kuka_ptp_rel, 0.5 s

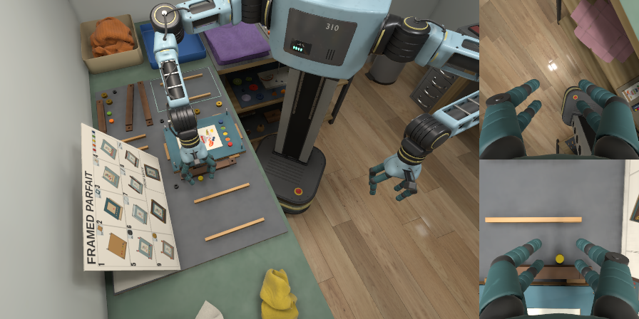R joints 88 51 -111 93 89 -48 87, 544 -206 849, 24 25 -94, 71 -70 -1, 49, tips 19 -33 131, 19 33 131, -19 33 131, -19 -33 131. L joints 91 90 -100 130 -105 76 -38, 391 345 929, 20 3 -98, 17 -99 0, 56, tips 19 36 131, 19 -36 131, -19 -36 131, -19 36 131. Torso joints 701. Base. Camera 888 107 1636, -49 -23 -84, -42 91 -1

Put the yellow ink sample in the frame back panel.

R: PTP_REL {A1 -0.78, A2 -0.49, A3 0.04, A4 -0.84, A5 -0.02, A6 0.47, A7 -0.11}
R: GRIP(48.1)
R: SET_thumb({thumb_x 0.0, thumb_y 2.6, thumb_z 0.0})
R: SET_index({index_x 0.0, index_y -2.6, index_z 0.0})
R: SET_middle({middle_x 0.0, middle_y -2.6, middle_z 0.0})
R: SET_ring({ring_x 0.0, ring_y 2.6, ring_z 0.0})
L: PTP_REL {A1 -0.01, A2 -0.07, A3 -0.01, A4 -0.08, A5 0.02, A6 -0.01, A7 -0.02}
L: GRIP(56.0)
